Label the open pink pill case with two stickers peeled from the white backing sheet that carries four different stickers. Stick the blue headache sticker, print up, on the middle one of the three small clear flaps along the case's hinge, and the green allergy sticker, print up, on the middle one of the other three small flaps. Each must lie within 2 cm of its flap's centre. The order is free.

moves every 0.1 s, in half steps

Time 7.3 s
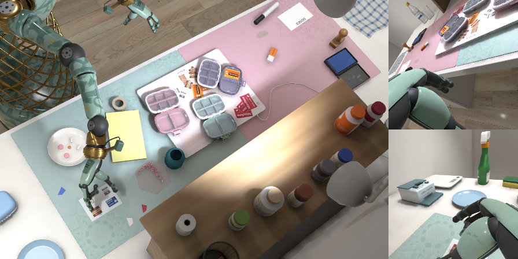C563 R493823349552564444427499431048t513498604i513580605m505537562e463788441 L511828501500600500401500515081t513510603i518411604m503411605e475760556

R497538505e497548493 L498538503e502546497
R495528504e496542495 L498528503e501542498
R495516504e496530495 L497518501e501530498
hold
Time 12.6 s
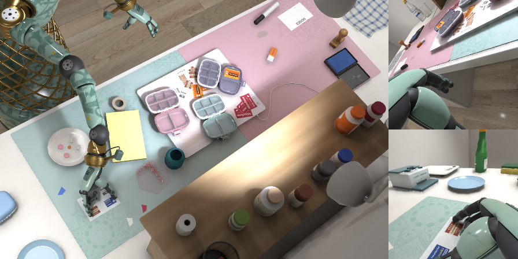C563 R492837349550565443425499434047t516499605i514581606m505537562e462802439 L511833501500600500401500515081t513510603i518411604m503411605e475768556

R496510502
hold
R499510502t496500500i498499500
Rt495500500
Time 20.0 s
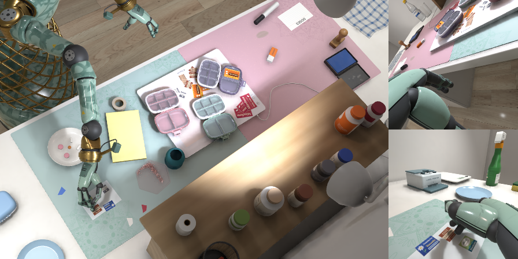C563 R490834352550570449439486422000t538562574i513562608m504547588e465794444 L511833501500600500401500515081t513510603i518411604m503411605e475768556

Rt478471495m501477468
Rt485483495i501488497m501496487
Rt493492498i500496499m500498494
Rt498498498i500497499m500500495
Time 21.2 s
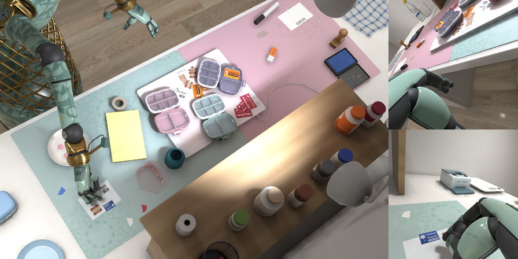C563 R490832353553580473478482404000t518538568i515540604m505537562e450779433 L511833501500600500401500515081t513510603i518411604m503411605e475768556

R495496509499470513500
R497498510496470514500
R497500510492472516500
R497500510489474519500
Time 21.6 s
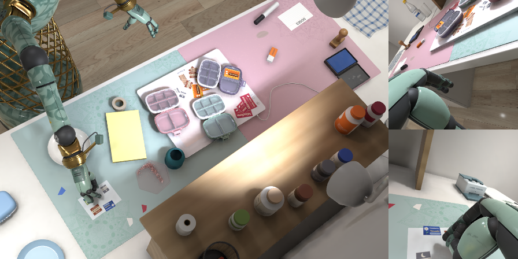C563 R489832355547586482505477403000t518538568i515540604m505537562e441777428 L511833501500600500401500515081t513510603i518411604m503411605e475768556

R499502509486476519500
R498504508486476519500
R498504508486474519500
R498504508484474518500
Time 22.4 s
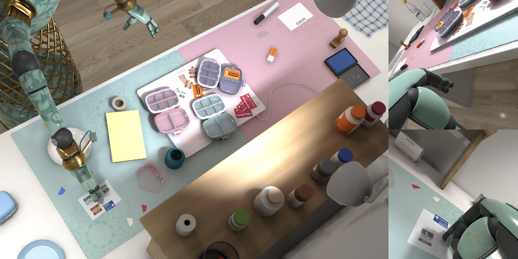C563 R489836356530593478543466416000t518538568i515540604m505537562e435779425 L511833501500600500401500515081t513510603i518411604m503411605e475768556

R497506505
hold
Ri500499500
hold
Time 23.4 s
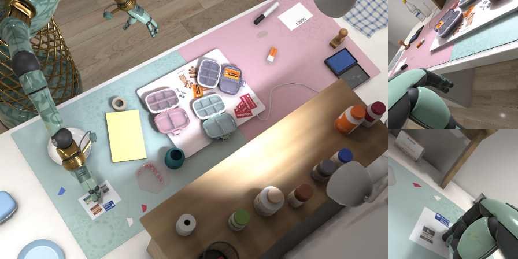C563 R489836356530593478542466416000t518537568i515539604m505537562e436779425 L511833501500600500401500515081t513510603i518411604m503411605e475768556

R493500515i499502501
R490500520
R490500520i499502501
R493500512
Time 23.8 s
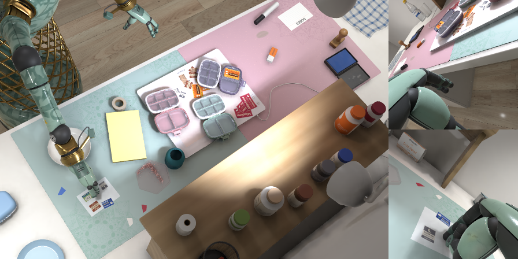C563 R487836359531593478542466416000t518537568i514542605m505537562e436776427 L511833501500600500401500515081t513510603i518411604m503411605e475768556

Ri500499500
hold
hold
Ri500498499
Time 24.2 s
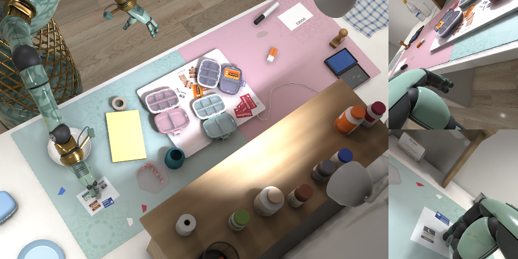C563 R487836359530593478542466416000t518537568i514541605m505537562e436776427 L511833501500600500401500515081t513510603i518411604m503411605e475768556

hold
hold
R498500503
R495500509i499500500
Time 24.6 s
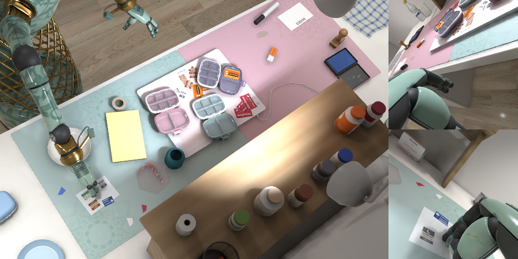C563 R487836359530593478542466416000t518537568i515539604m505537562e436776427 L511833501500600500401500515081t513510603i518411604m503411605e475768556

R492502516i499500500
R489502522i500501500
R485502524i500501500
R486500527i500501500
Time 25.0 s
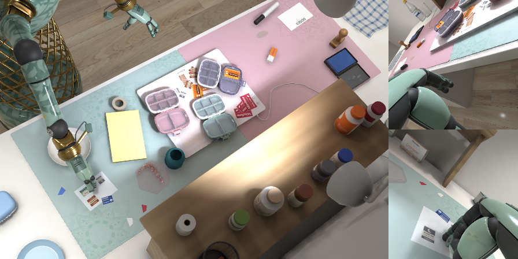C563 R485836364530593478542466416000t518537568i515539604m505537562e437772429 L511833501500600500401500515081t513510603i518411604m503411605e475768556

R485500528i499502501
R485500528
R485500528i499502501
R485502528
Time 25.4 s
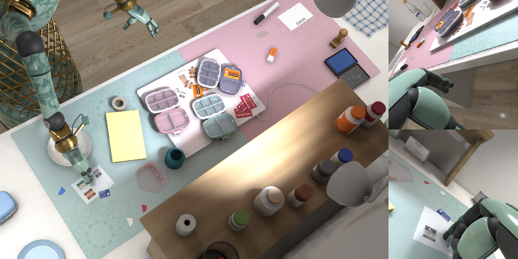C563 R482836369530593477542466416000t518537568i514543605m505537562e438768433 L511833501500600500401500515081t513510603i518411604m503411605e475768556

R484502526i500499499
R487502522i500498499
R490502520
R494502513i500497499
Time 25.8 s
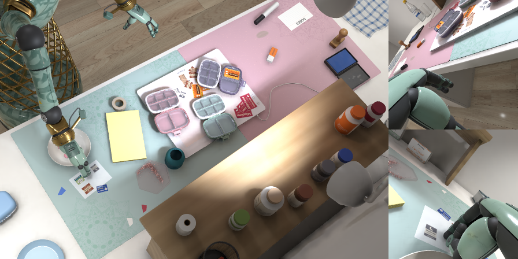C563 R480836374531592477542466416000t518537568i514543605m505537562e439766436 L511833501500600500401500515081t513510603i518411604m503411605e475768556

R497502505i500496499
hold
hold
R499496502i500496499
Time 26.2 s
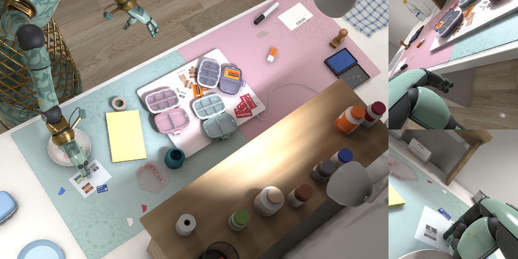C563 R480836374530593478542466416000t518537568i514542605m505537562e439765436 L511833501500600500401500515081t513510603i518411604m503411605e475768556

R499490502502502501500
R506478494510504503500i500497499
R514470488519508507500i500499500
R520476482523510509500i500501500
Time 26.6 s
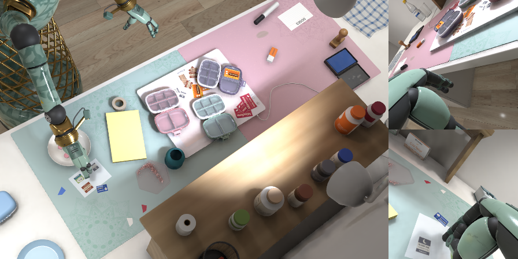C563 R482832372526596486540476411000t518537568i515539604m505537562e435764436 L511833501500600500401500515081t513510603i518411604m503411605e475768556

R526486476524510510500
R528494473525510508500
R526500473523510509500
R523502477517508506500
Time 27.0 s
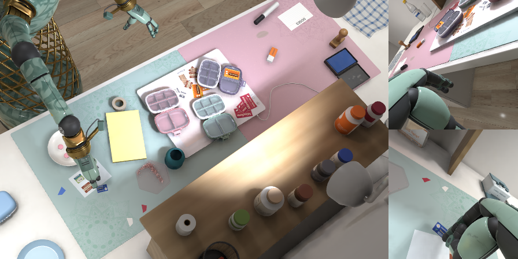C563 R488832366518598503534496406000t518537568i515538604m505537562e436773428 L511833501500600500401500515081t513510603i518411604m503411605e475768556

R518502483511504505500
R507500492504502500500
hold
hold
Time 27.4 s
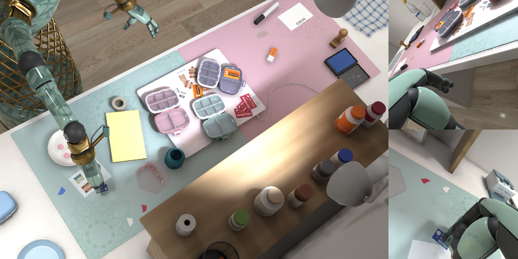C563 R490832364517598506533500405000t518537568i515538604m505537562e439780426 L511833501500600500401500515081t513510603i518411604m503411605e475768556

hold
R498498503
hold
Rt500500502
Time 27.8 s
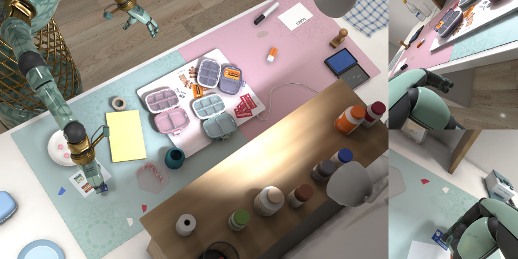C563 R491832363518598506533500405000t518537568i515538604m505537562e439781426 L511833501500600500401500515081t513510603i518411604m503411605e475768556

Rt499499512i498513503
Rt497486530i497530504
Rt494463534i496545500
Rt496455522i499535499
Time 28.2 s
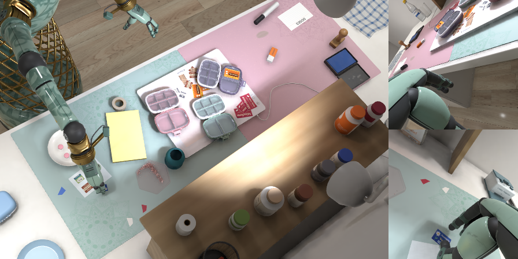C563 R490832364518598506533500405027t513515603i511572608m505537562e439781426 L511833501500600500401500515081t513510603i518411604m503411605e475768556

hold
Rt501487499
Rt501494499i501507498
Rt500497499
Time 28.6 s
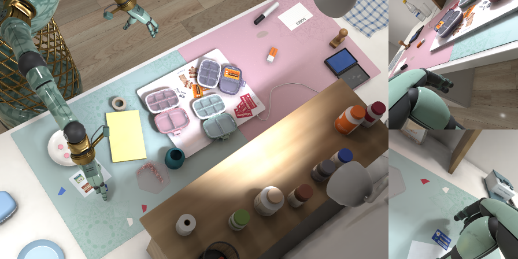C563 R491832364518598506533500405058t513491604i513587605m505537562e439781426 L511833501500600500401500515081t513510603i518411604m503411605e475768556

hold
Rt500504501i500498501
R497502505t500509500i500491499
R498506503500502500500t500512496i500489496
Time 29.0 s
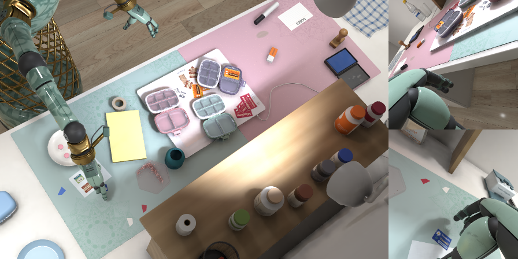C563 R491832363518598506532500405050t513497604i513581605m505537562e439781426 L511833501500600500401500515081t513510603i518411604m503411605e475768556

R499508502t500513489i500487488
R499508502t500511487i500489488
R499508502t500510491i500490492
R499506502499502502500t501510495i501490497
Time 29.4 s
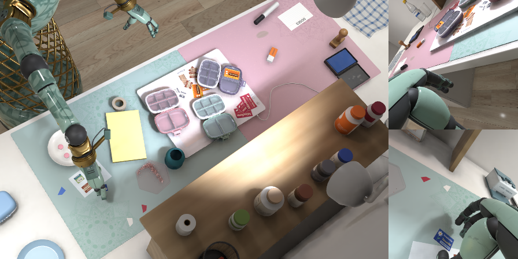C563 R491834363517598506532500405027t513512592i513566592m505537562e441783425 L511833501500600500401500515081t513510603i518411604m503411605e475768556

R499506502t501510498i501493499
R501506503t501504499i501495499
R498504503t500501500i501496500
R497502505i500497500
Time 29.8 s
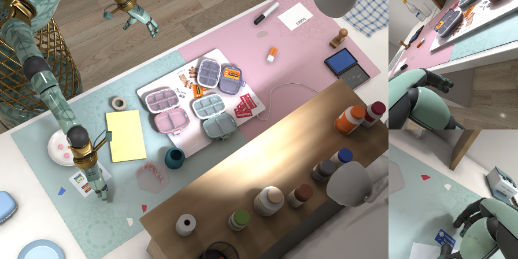C563 R492836362517598505531500405018t514518591i514559591m505537562e442785425 L511833501500600500401500515081t513510603i518411604m503411605e475768556

Rt500501500
Rt500499500
Rt500500499i500499500
Rt500501500
hold
Rm500500499
R496500507t500502500i500501500m500500501
R497506505501502498500m500500501
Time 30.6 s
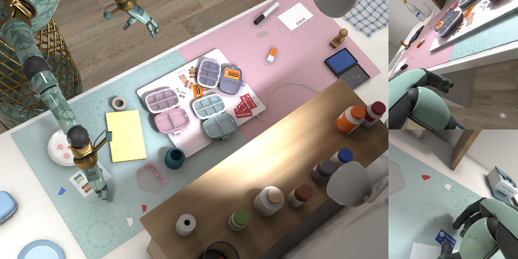C563 R492836362517598505531500405015t514519591i514557591m505537562e442785425 L511833501500600500401500515081t513510603i518411604m503411605e475768556

R496510502
R495512504
R496510507
R496506507
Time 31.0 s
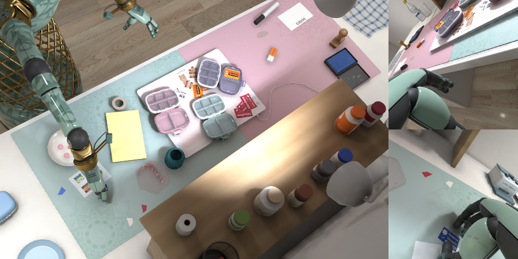C563 R492839362517598506530500405014t514520590i514558591m505537563e442787425 L511833501500600500401500515081t513510603i518411604m503411605e475768556

R497504505
hold
hold
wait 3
R496500507
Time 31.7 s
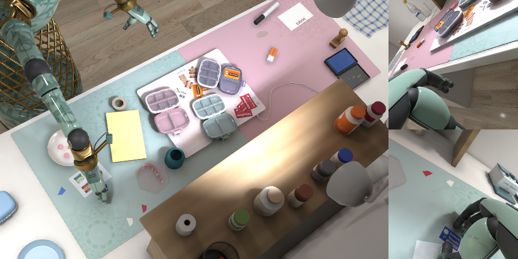C563 R492839362517598506530500405014t514521590i514558591m505537563e443787425 L511833501500600500401500515081t513510603i518411604m503411605e475768556

R496502507
hold
hold
Ri500499500
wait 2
R495500504t500504501i500495501
Ri500495500
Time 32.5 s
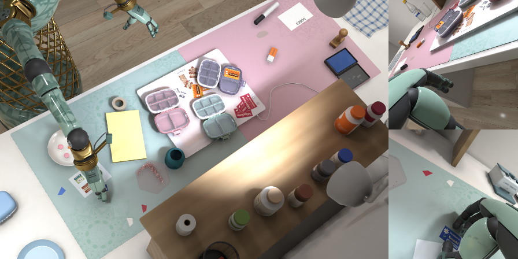C563 R492839362517598506530500405011t514523590i514556592m505537563e443787425 L511833501500600500401500515081t513510603i518411604m503411605e475768556

hold
Rt500499500i500499500m500500499
R497502505
Rt500499500m500500498
Ri500499500
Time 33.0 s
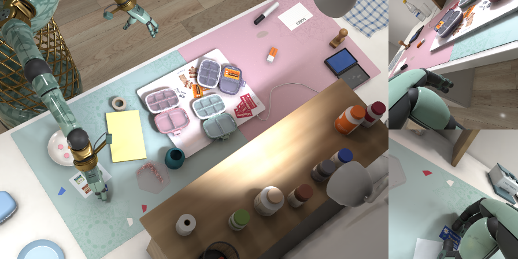C563 R492839362518598506530500405009t514524590i515554592m505537561e443787425 L511833501500600500401500515081t513510603i518411604m503411605e475768556

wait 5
R497500505
hold
R497498505
hold
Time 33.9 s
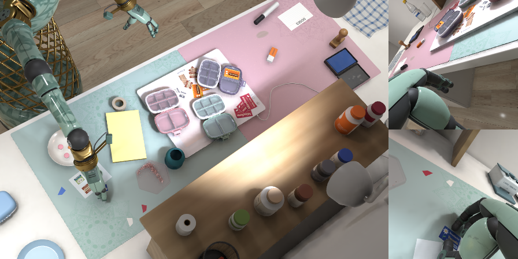C563 R492839362517598506530500405009t514524590i515553592m505537560e443787425 L511833501500600500401500515081t513510603i518411604m503411605e475768556

Rt500501500i500499500
R496498507
R496496507
hold
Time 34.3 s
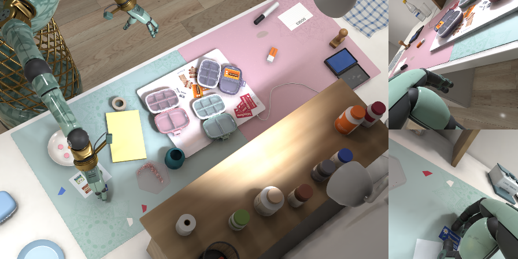C563 R492839362517598506530500405009t514524591i515553592m505537560e442787425 L511833501500600500401500515081t513510603i518411604m503411605e475768556

R497496505i500498499
R497494505
R496490507
R496488507
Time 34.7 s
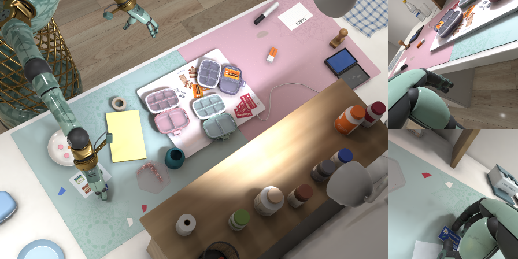C563 R492838362517598506530500405009t514524591i515553592m505537560e442787425 L511833501500600500401500515081t513510603i518411604m503411605e475768556

R496482507
R496480507
R496486507
hold
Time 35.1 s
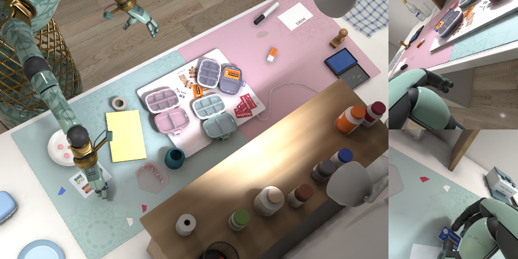C563 R492835362517598506530500405009t514524591i515553592m505537560e442785425 L511833501500600500401500515081t513510603i518411604m503411605e475768556

hold
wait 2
R512480531500498500500
R529462557500496500500
R535460573500496500500
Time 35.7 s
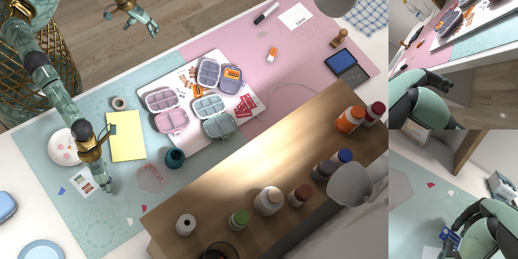C563 R496831367517598506531500405009t514524591i515553592m505537560e443779428 L511833501500600500401500515081t513510603i518411604m503411605e475768556

R538468579500496500500
R542476582500496500500
R543480583500494500500
R545484584500494500500
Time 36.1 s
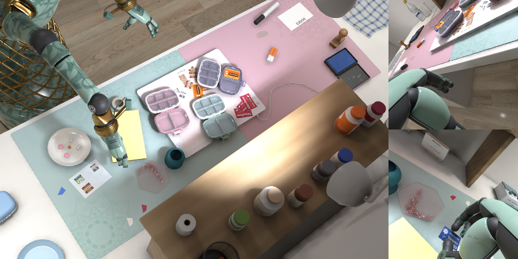C563 R505825385517598506535500406009t514524591i515553592m505537560e447769439 L511833501500600500401500515081t513510603i518411604m503411605e475768556

R545488584501494498500
R545492584501494498500
R546492582
R546496582500496500500
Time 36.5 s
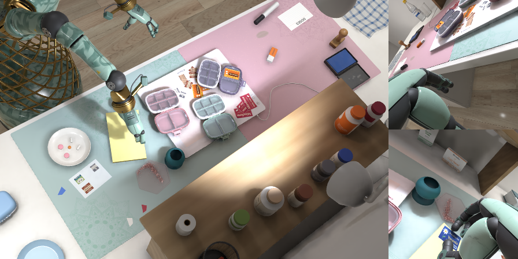C563 R516823403517598506538499407009t514524591i515553592m505537560e453765451 L511833501500600500401500515081t513510603i518411604m503411605e475768556

R545500584500494500500
R545504584503494499500
R545506581503494499500
R541510574500496500500
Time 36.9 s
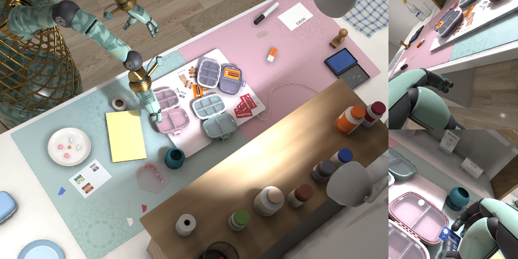C563 R526823419517598507541500409009t514524591i515553592m505537560e459767461 L511833501500600500401500515081t513510603i518411604m503411605e475768556

R535514566500496500500
R525516551
R515516533
R506508518
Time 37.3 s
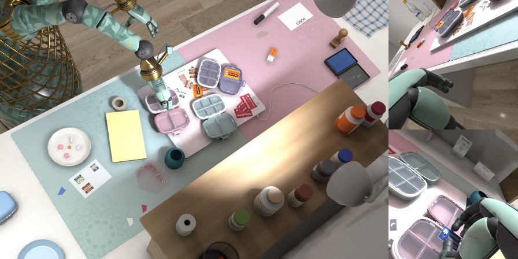C563 R534827432516598508543500410009t514524591i515553592m505537560e464771467 L511833501500600500401500515081t513510603i518411604m503411605e474768556

hold
hold
hold
hold
hold
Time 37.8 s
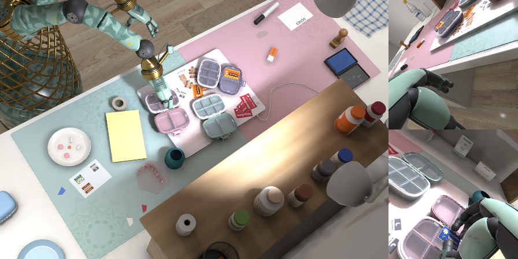C563 R534827433516598508543500410009t514524591i515553592m505537560e464771467 L511833501500600500401500515081t513510603i518411604m503411605e474768556

R493498503
hold
hold
hold
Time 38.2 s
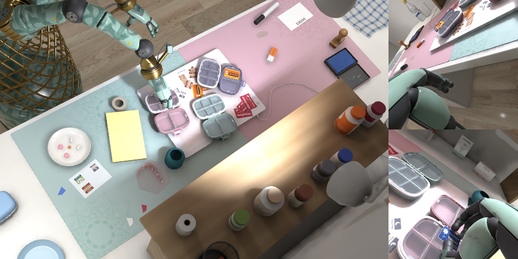C563 R534827433516598508543500410009t514524591i515553592m505537560e463771467 L511833501500600500401500515081t513510603i518411604m503411605e474768556

R499514502
R500524500
R500520500498500499500
R497514501
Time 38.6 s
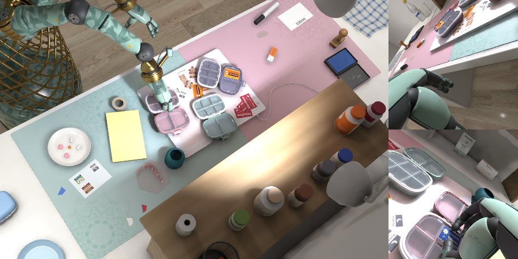C563 R534831432516598507543500410009t514524591i515553592m505537560e465773467 L511833501500600500401500515081t513510603i518411604m503411605e475768556

R496508502
Ri500499500
hold
Rt500499500i500501500
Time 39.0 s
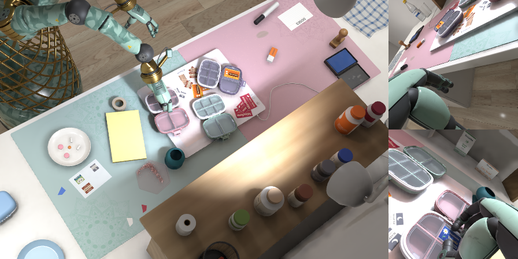C563 R534832432517598507543500410009t514524591i515553592m505537560e465773468 L511833501500600500401500515081t513510603i518411604m503411605e474768556

Rt500497500i500502500
Rt499496500i499505500
Ri499505500m500500501
Rt500498500
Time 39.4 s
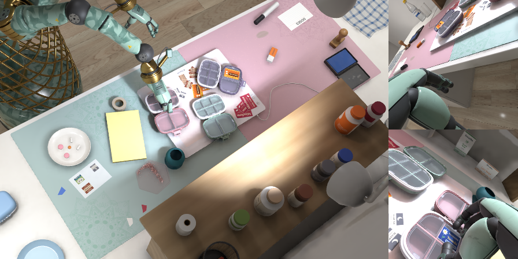C563 R534832432517598507543500410015t514520591i514558592m505537561e465773468 L511833501500600500401500515081t513510603i518411604m503411605e474768556

Ri500503500
Ri500501500
hold
Ri500501500
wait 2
R496496502t500502499i500498499m500500501
R496492502t501506498i501494498m500500499
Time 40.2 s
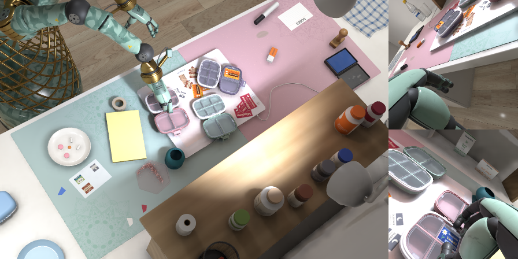C563 R534832432516598507543500410015t514520590i514559591m505537562e465773468 L511833501500600500401500515081t513510603i518411604m503411605e474768556

R498492503t501513496i502487495m500500498
Rt502519492i503482491m500500497
Rt500499502i500498502m500500502
Rt499494504
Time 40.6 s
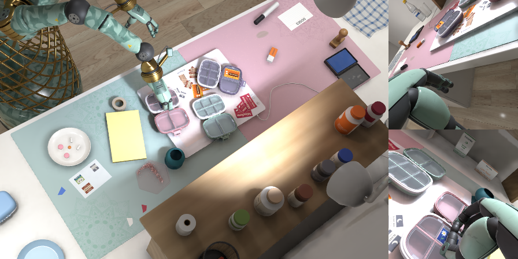C563 R534831433517598507543500410000t515531588i516547588m505536561e465773468 L511833501500600500401500515081t513510603i518411604m503411605e474768556

Rt499494504
Rt500499500i500498500
Rt501509495i502490495m500500498
Rt500504501i500497501m501500500
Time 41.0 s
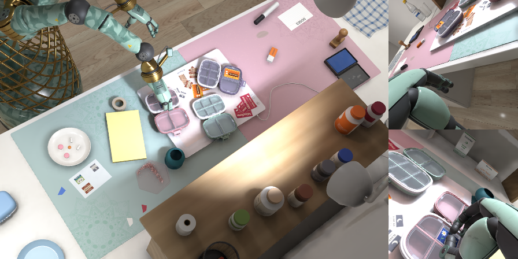C563 R534831433517598507543500410000t515532588i517545588m505536561e465773468 L511833501500600500401500515081t513510603i518411604m503411605e474768556

R496500502t500502501i499501501m500500501
R496502502t501505499i500497499m500500499
R496506502t500499500i500499500m499500500
R496508502t500504498i501495498m500500498
